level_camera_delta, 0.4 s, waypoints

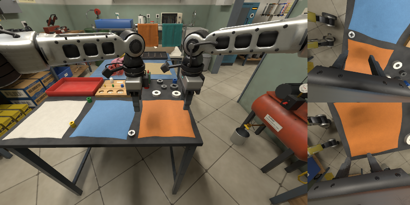R 120 285 354, 0 100 -1, -1 1 100, 49. L -62 286 352, 0 100 0, -1 0 100, 61. Base. Head 0 39. Camera 437, 0 63 78, 100 0 0

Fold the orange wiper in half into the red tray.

R515562576501499500500 L526562576501499500488 B500500500 E501500
